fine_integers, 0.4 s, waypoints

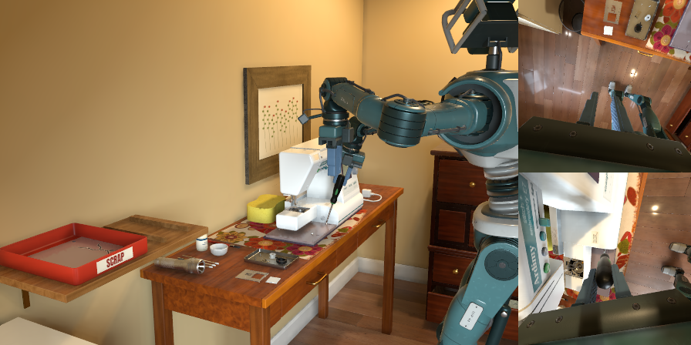R 521 -145 952, 30 -4 -95, -90 -34 -27, 25. L 358 328 1095, 1 0 -100, 1 -100 0, 24. Base. Camera -138 1598 1382, 48 -85 -21, -87 -49 -2
52087,-14503,95150,-24193,17167,-4113,2529,35816,32778,109537,31368,101,97,2427,0,0,0

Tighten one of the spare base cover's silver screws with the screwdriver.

52111,-14561,94951,-21130,20308,-3536,26,35868,32747,109579,31369,100,92,2478,36,30,1
